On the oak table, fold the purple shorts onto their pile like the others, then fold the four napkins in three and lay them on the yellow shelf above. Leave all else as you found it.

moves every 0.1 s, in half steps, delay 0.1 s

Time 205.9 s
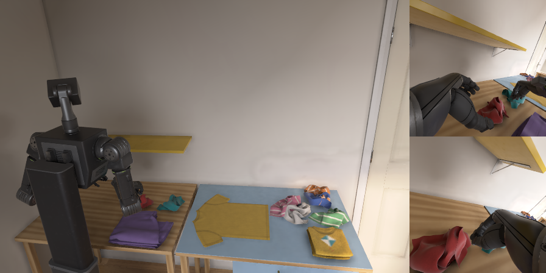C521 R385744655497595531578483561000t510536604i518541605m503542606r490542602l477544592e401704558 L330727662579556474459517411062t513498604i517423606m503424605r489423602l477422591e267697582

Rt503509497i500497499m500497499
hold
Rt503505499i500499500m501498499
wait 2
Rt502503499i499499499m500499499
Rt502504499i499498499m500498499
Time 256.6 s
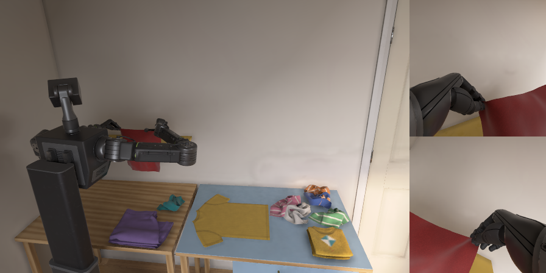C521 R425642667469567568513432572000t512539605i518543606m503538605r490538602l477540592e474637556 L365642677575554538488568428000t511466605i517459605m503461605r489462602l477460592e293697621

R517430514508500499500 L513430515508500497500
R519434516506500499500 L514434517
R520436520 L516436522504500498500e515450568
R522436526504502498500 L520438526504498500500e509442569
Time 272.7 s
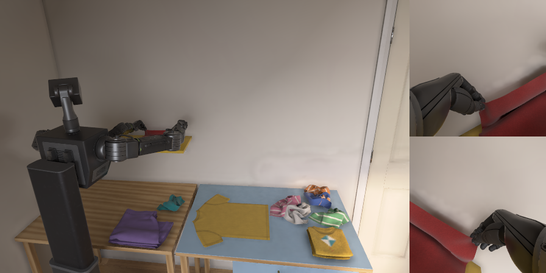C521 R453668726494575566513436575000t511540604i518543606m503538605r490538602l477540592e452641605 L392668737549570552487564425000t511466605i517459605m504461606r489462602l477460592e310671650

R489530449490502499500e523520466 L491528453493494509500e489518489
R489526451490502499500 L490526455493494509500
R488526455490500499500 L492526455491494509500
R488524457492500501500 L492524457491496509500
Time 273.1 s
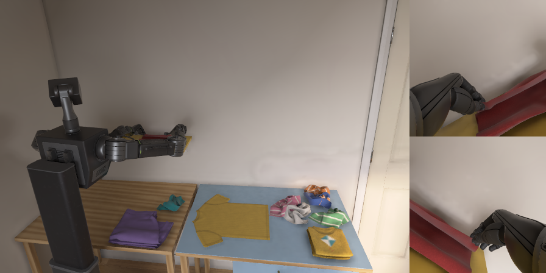C521 R452674717496580560514441579000t511540604i518543606m503538605r490538602l477540592e457646598 L390674728542576550486560421000t511466605i517459605m504461606r489462602l477460592e307676647

R490524459492500501500 L492522457493496507500
R492518463494500499500 L492518463493496505500
R491512471494500499500 L493512471495498506500
R494506479 L496506481
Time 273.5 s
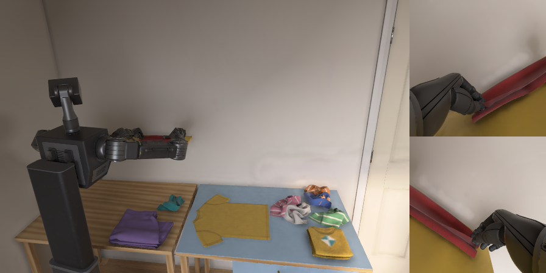C521 R451678710496582557514444582000t511540604i518543606m503538605r490538602l477540592e460648592 L389678721537580548486556418000t511466605i517459605m504461606r489462602l477460592e306679644

hold
hold
hold
R496498498
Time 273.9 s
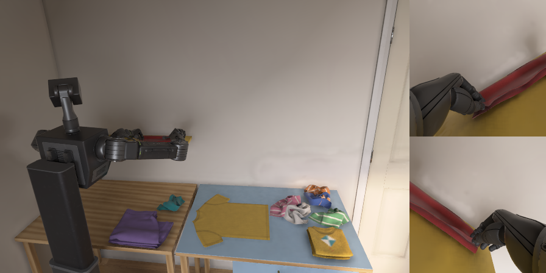C521 R450679709495583556514445582000t511540604i518543606m503538605r490538602l477540592e461648591 L389679720536580547485555418000t511466605i517459605m504461606r489462602l477460592e306680643

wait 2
R498496496t503513495i499493497m500498498r499502500l499502501 L496496496500498500500t503485495i500506498m500503498r500498501l499498500
R498494496t502498499i500504500m500508501r499510501l497510502 L495494493498498500500t502499498i500494501m499491500r500492501l496489501
R496492496498502500500t501482501i501517501m499518501r498522501l498519501 L495492491t501514500i500482501m499480500r499480501l498479501
R496492496t501474501i500521500m499521501r500520500l501524499 L497492494t501520500i500478500m500475501r500476501l501478500
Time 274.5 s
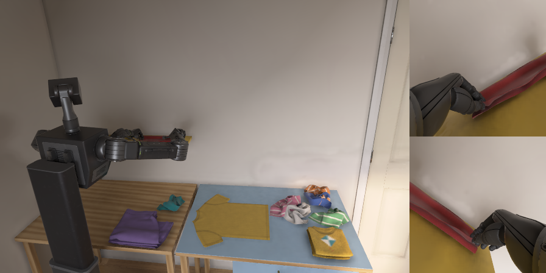C521 R451678708495583556514445582000t511540604i518543606m503540605r489541603l475543593e461648590 L389678719536581547486555417000t512466605i518458605m504458606r489459602l476457592e306680643

R496492496t501475500i499518498m500515500l502516499 L496492496t501519500i500482498m500484499r501484500l502486499
R497490494t500487499i499509498m501510499r501508499 L496492496t500510500r501492499l501494499
R497486492t500496499i499502499l501502499 L495486491i500497500l501496499
R497478486 L493480487
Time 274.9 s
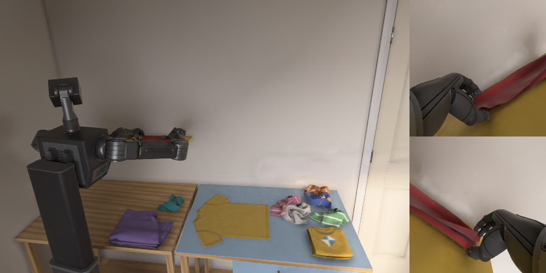C521 R450677708496583555515446583036t513514605i518565605m503561606r489562603l476565592e462647590 L388677719536581547486554417037t513485605i518436605m503436605r490437603l476436592e306680643

R498466476t500501500 L488466477498500500500
R497456466498498502500 L487456469
R496448457496498502500 L484448460496500500500
R495446449494500501500 L484446454496500502500
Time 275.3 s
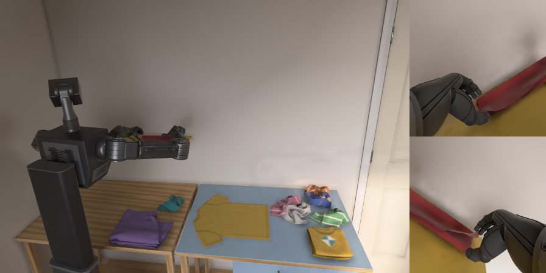C521 R451672705496583555515446583037t513514605i517564605m503564605r489565602l477566591e464645587 L387672715536581546486553417038t512486605i518436606m503436605r490436602l477433592e305680644

R493446445494500501500 L483446448494500501500e495490510
R492448443492500501500 L483448446494500501500
R491456445 L485454446494500501500
R491462449494500501500e515468467 L495454445496502500500e582542444
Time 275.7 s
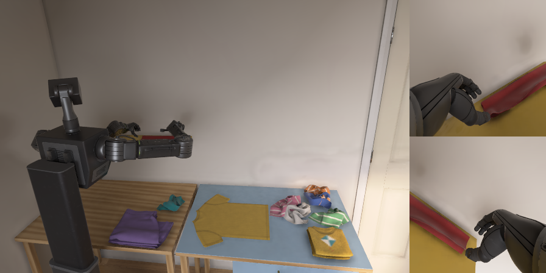C521 R450663695495585552515449585037t513514605i517564605m503564605r489565602l477566591e469639580 L385663707535583544486551415038t512486605i518436606m503436605r490436602l477433592e304678645

R492470457494500501500 L494464455494502499500e644568386
R493478465494498501500 L491480465494500501500e664562362
R497484474 L486498479494496503500e621530391
Le566510440
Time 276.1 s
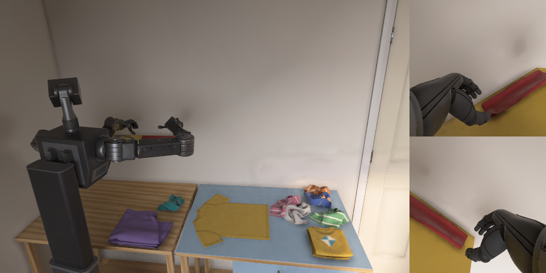C521 R449658688495587549516452586037t513514605i517564605m503564605r489565602l477566591e471634574 L384656699537584540485548414038t512486605i518436606m503436605r490436602l477433592e322687631

hold
hold
L494500501500500500500
hold
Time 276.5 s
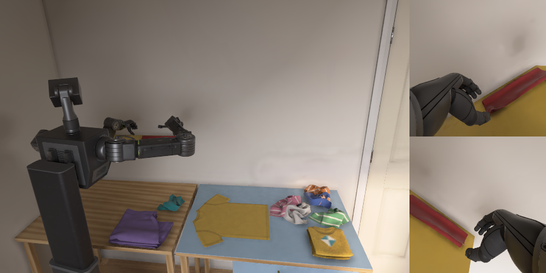C521 R449657686494587548515453587037t513514605i517564605m503564605r489565602l477566591e472634573 L382657698535585540486547413038t512486605i518436606m503436605r490436602l477433592e330688624

hold
hold
hold
hold
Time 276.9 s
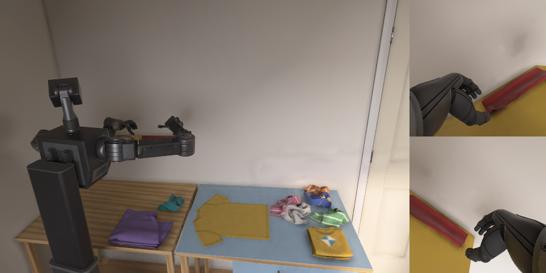C521 R449657686494587548515453587037t513514605i517564605m503564605r489565602l477566591e472634573 L383657698535585540485547413038t512486605i518436606m503436605r490436602l477433592e330688624

R496498502 L494500499
R498498502
L496500498
hold
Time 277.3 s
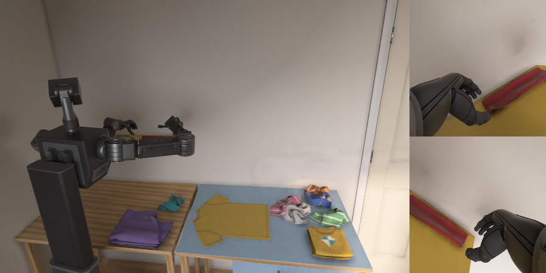C521 R449657686494587548515453587037t513514605i517564605m503564605r489565602l477566591e472634573 L382657698535585540485547413038t512486605i518436606m503436605r490436602l477433592e330688624

hold
hold
R497498494 L489506485504504496500t500499500i500501500l500501500e476514498
R499500486502500500500 L483514468509510493500e444528494
R502500476504500498500 L475526447513518489500e405544487
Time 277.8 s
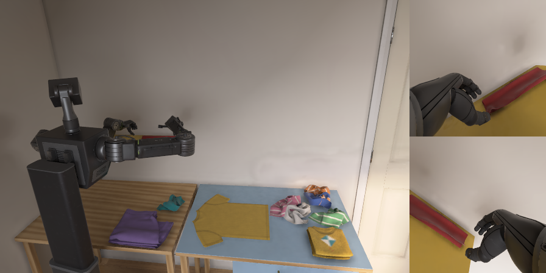C521 R449657686494587548515453587037t513514605i517564605m503564605r489565602l477566591e472634573 L382657698535585540485547413038t512486605i518436606m503436605r490436602l477433592e329689623

R503500468508498499500 L469534431517526486500e373548479
R506502464508498499500 L467540422520530484500e352544475
R506504464508496499500 L471542423520532482500e344530472
R505504466508498499500 L477542429518532482500e359520462
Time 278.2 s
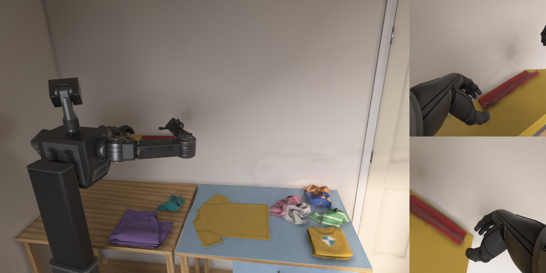C521 R450657683494586551514450586037t513514605i517564605m503564605r489565602l477566591e473634568 L379661689545579543479556419037t512485605i518437606m503436605r490436602l477434592e309697620

R505506466506498499500 L482544440516532481500
R507506467506498499500 L489542453506524482500
R507508467506498499500 L496540463496514483500
R507508467508496499500 L499538472481502488500
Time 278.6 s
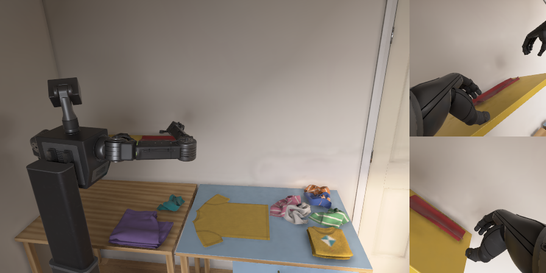C521 R452658676494583555513446583037t513514605i517564605m503564605r489565602l477566591e474635561 L376669676561568541472567431037t512485605i518437606m503436605r490436602l477434592e288700612

R507508467508496499500 L503538474471496491500
R507508469508496499500 L504538476463492492500
R505510468508498499500 L504538478461490492500e522508478
R505510468508498499500 L504536480461488492500e513504491
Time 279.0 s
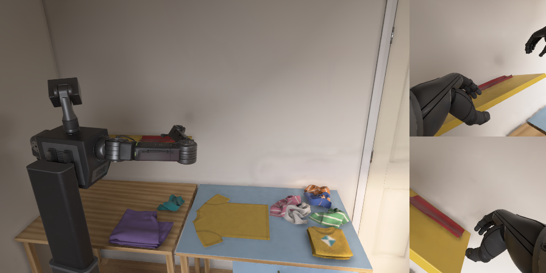C521 R454660671494581559511442581037t513514605i517564605m503564605r489565602l477566591e475635554 L376676671566568531477558422037t512485605i518437606m503436605r490436602l477434592e289702605

R503508468506498499500 L504536480462488494500e504500502
R503510470506498499500 L504538482462490494500e501498508
R505510470506498499500 L506538482460490494500e501498510
R505512470508496499500 L508540485461490492500e503498510
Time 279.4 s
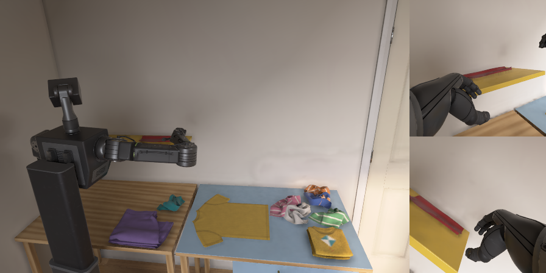C521 R455661666494578562509438578037t513514605i517564605m503564605r489565602l477566591e475636548 L378683668568571519485539409037t512485605i518437606m503436605r490436602l477434592e290702603

R505510470 L510540485461490492500e510500505
R503512470506496501500 L512542485462490494500e510500505
R505512470506498501500 L514542485462490494500e507498509
R505514470506498501500 L513544487462488494500e503496514
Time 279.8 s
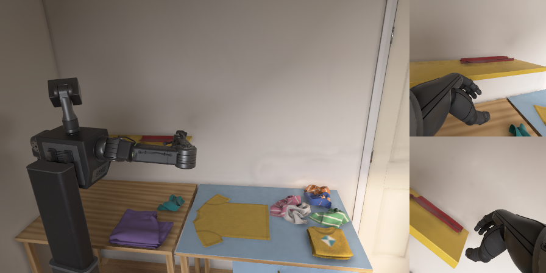C521 R457664661493575565508435576037t513514605i517564605m503564605r489565602l477566591e474636542 L380691665570571506492516402037t512485605i518437606m503436605r490436602l477434592e291702604

R505514470504498498500 L515548487462488494500e502496516
R503516472504498498500 L517550490460490494500e509500509
R503516472504498498500 L519552488461490492500e511500507
R505518472506496501500 L523554488463490492500e511498509
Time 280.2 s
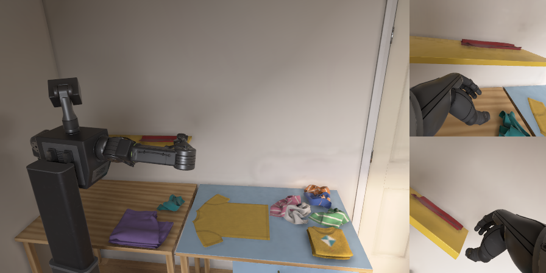C521 R458666656492573568507433574037t513514605i517564605m503564605r489565602l477566591e473635537 L384699663573568494499493400037t512485605i518437606m503436605r490436602l477434592e292702606

R505520472 L525558488463488492500e506496517
R505520472504498498500 L527560489462490494500e506492525
R503520474504498498500 L529564489462490494500e505492531
R503522474504496498500 L531566489462490494500e511492527
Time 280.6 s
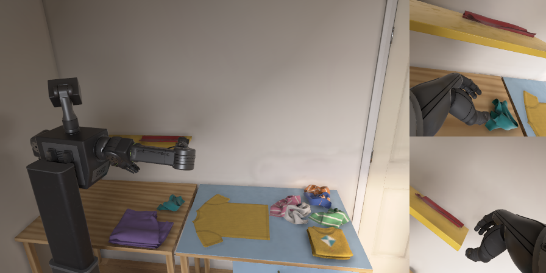C521 R459670651491571570506431572037t513514605i517564605m503564605r489565602l477566591e473633534 L389709660577562484504470405037t512485605i518437606m503436605r490436602l477434592e294701608

R503522474506496501500 L535568487461488492500e513492527
R503522474506496501500 L538568486461488492500e517490532
R503522474 L539570488463488492500e518486538
R503524474504498498500 L541574490462490494500e527488533
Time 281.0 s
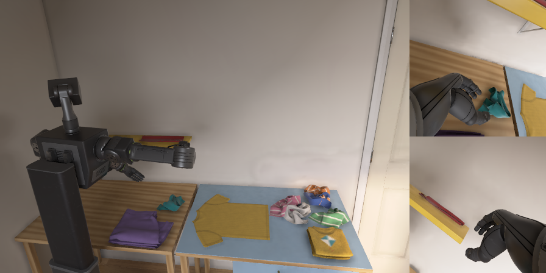C521 R460674647490569572504428569037t513514605i517564605m503564605r489565602l477566591e472631532 L396721658581553475508448415037t512485605i518437606m503436605r490436602l477434592e296700613

R500524476504498498500 L541574490462490494500e538492520
R498520480504498498500 L535562491468492495500
R498514484 L527546493476492496500
R497508490 L515528493486496497500
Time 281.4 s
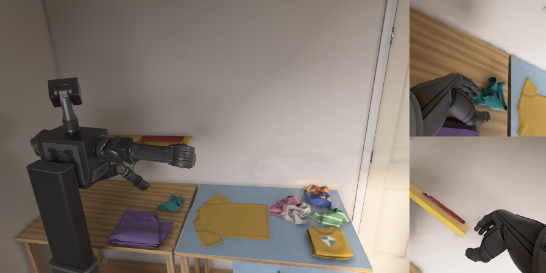C521 R461678643490567573503426568037t513514605i517564605m503564605r489565602l477566591e472630531 L404734656585543469510430429037t512485605i518437606m503436605r490436602l477434592e301699617

hold
R494500497502500500500
hold
R496498500 L498498500
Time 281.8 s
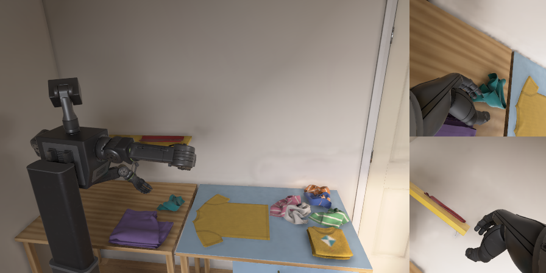C521 R461679642489567574503426567037t513514605i517564605m503564605r489565602l477566591e472630531 L406737656586540468510425434037t512485605i518437606m503436605r490436602l477434592e304699617

hold
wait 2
L500498500
hold
hold
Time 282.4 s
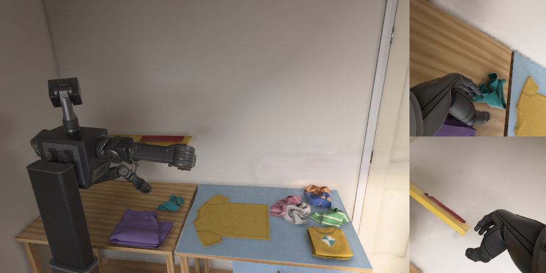C521 R461679642489566574503426567037t513514605i517564605m503564605r489565602l477566591e472630531 L406737656586540468510426434037t512485605i518437606m503436605r490436602l477434592e304699617

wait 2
R496498500
R495498506502502502500
R495500514504506502500
R494504521508512505500
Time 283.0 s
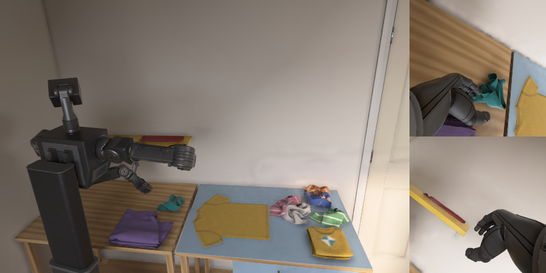C521 R461679642489566574503425567037t513514605i517564605m503564605r489565602l477566591e472630531 L406737656586540468510426434037t512485605i518437606m503436605r490436602l477434592e304698617

R495510526509518509500
R499516528509524511500e497560514
R506526525505530513500e489578509
R514542517500538516500e481590504
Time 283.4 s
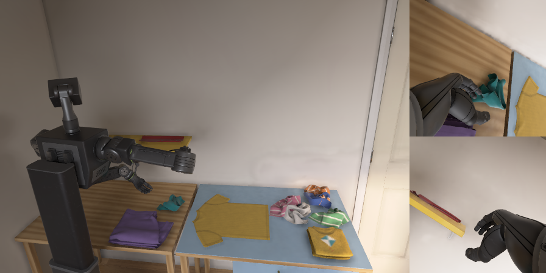C521 R461681647493562578513423562037t513514605i517564605m503564605r489565602l477566591e472638534 L406737656586540468510426434037t512485605i518437606m503436605r490436602l477434592e304698617

R526562505492546519500e472598497
R531584489482552524500e463602488
R534610465469556529500e450606477
R536624445459554532500e441602470
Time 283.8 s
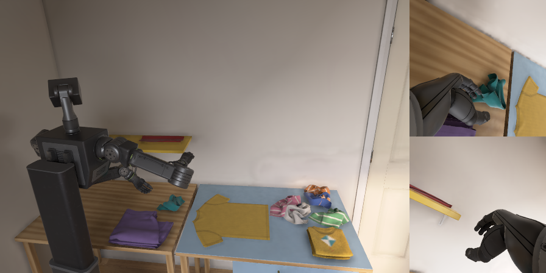C521 R467693649507566575541430558037t513514605i517564605m503564605r489565602l477566591e468654533 L406737656586540468510426434037t512485605i518437606m503436605r490436602l477434592e304698617

R542616440454548536500e438590472
R546592446456538540500e445574483
R538568458459528544500e452564493
R522554464465518549500e454558499
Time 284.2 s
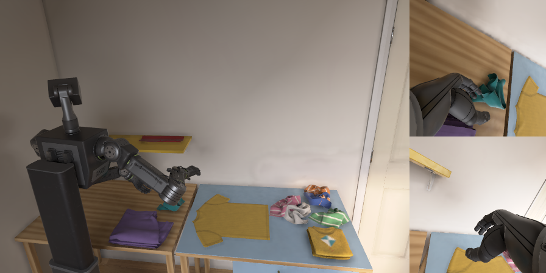C521 R475713639508585552570458558037t513514605i517564605m503564605r489565602l477566591e458670528 L406737656586540468510426434037t512485605i518437606m503436605r490436602l477434592e304698617

R499544468473506554500e454552501
R481534470482494557500e454548499
R470520475492484556500e454546499
R464504478505480553500e454542501
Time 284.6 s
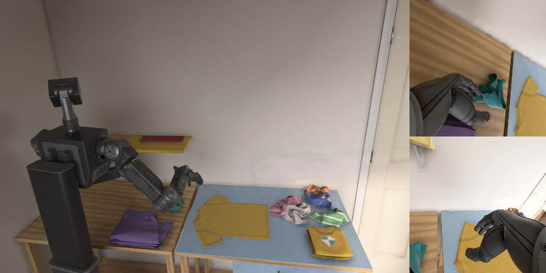C521 R474721633480590538580493560037t513515605i517564605m503564605r489565602l477566591e450679528 L406737656586540468510426434037t512485605i518437606m503436605r490436602l477434592e304698617

R464490482515478550500e456538502
R465478487524478545500e458534502
R471468489530478539500e462530502
R477462490533480531500e466524503
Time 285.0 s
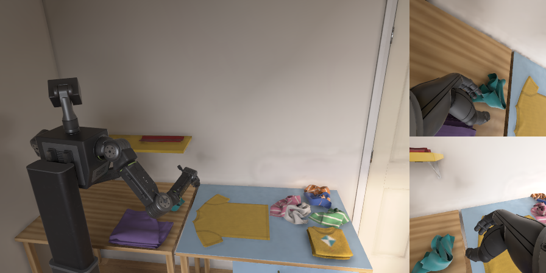C521 R468720630453579540572509569037t513515605i517564605m503564605r489565602l477566591e442686528 L406737656586540468510426434037t512485605i518437606m503436605r490436602l477434592e304698617

R483460488534484523500e470520501
R489462489532488517500e474518501
R493466489529492513500
R497474492521496510500
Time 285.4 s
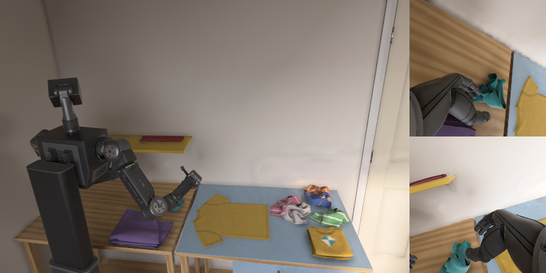C521 R465712628436559548563504578037t513515605i517564605m503564605r489565602l477566591e436690528 L406737656586540468510426434037t512485605i518437606m503436605r490436602l477434592e304698617

R497484494514498505500
hold
hold
hold
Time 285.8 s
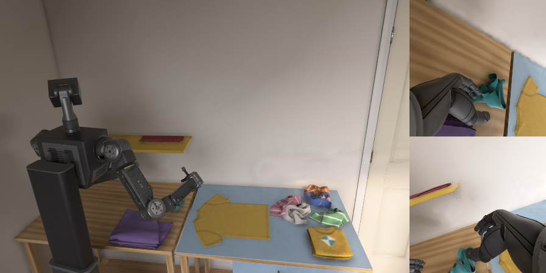C521 R465709628433553552561500579037t513515605i517564605m503564605r489565602l477566591e434691528 L406737656586540468510426434037t512485605i518437606m503436605r490436602l477434592e304699617

L496500498
R498508500e502510500 L496508498e502510500
R498524500e502526500 L498524498e502526500
R498542498e502542502 L498544500e502542500
R498556498e498552502 L498558500e504550500
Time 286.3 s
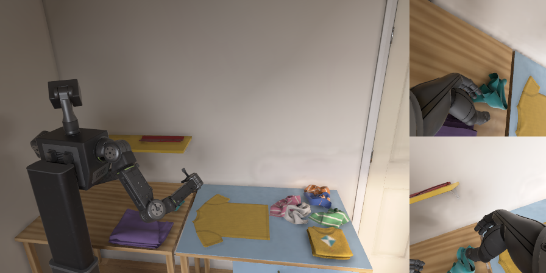C521 R465712628433553552561500579037t513515605i517564605m503564605r489565602l477566591e434693528 L406740656586540468510426434037t512485605i518437606m503436605r490436602l477434592e304700617

R496560500e498554504 L498560500e502552500
R496556500e500552502 L498556498e502552500
R496552500e500552502 L498552498e502552500
R496548498e502552500 L496548498e502552500
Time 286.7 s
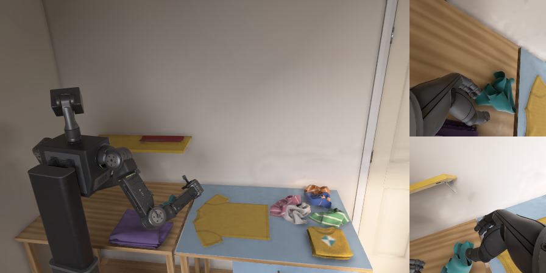C521 R465722628433553552561500579037t513515605i517564605m503564605r489565602l477566591e434702528 L406750656586540468510426434037t512485605i518437606m503436605r490436602l477434592e305709617

R498540498e504550500 L496540500e500552502
R498524498e504536498 L498524500e500538502
hold
hold
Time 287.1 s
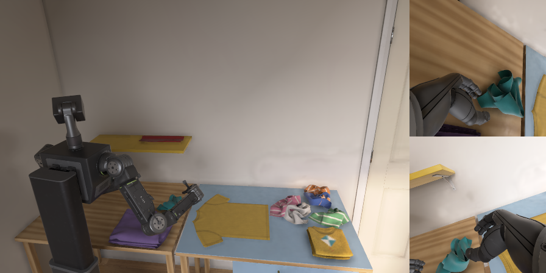C521 R465729628433553552561500579037t513515605i517564605m503564605r489565602l477566591e434711528 L406757656586540468510426434037t512485605i518437606m503436605r490436602l477434592e304718617

hold
hold
L511506491495494506500
L528512483491486511500
R498498500 L541516476488482515500
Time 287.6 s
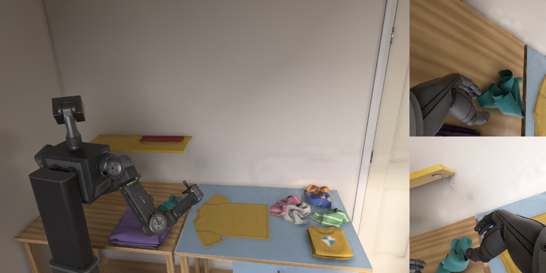C521 R464729628433553552561500579037t513515605i517564605m503564605r489565602l477566591e434711527 L408758655586541469513425435037t512485605i518437606m503436605r490436602l477434592e305719617

L543516472488480517500
L543516472488480517500e559488496
L541518474488482517500e555482509
L540528484493488511500e550478521
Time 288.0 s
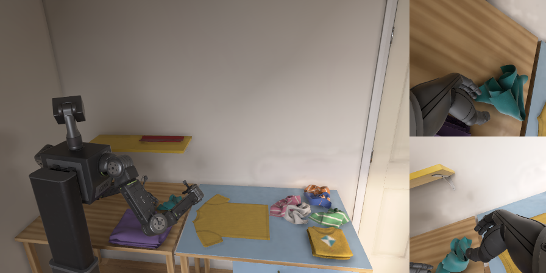C521 R465729628433553552561500579037t513515605i517564605m503564605r489565602l477566591e434711528 L415761651585547475526422443037t512485605i518437606m503436605r490436602l477434592e316718614

L537538494e548476523
L536530500e544472526
L536516502e541470528
L538502504e541468528
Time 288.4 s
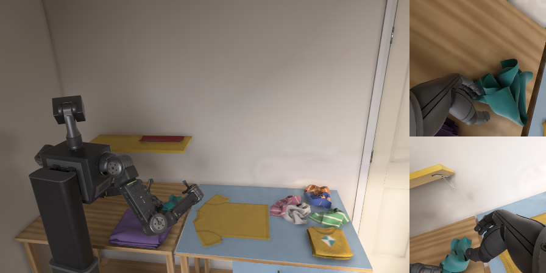C521 R465729628433553552561500579037t513515605i517564605m503564605r489565602l477566591e434711528 L423767650584550478532422447037t513485605i518437606m503436605r490436602l477434592e324714618

L534498503e542470524
L524498502e531478515
hold
hold
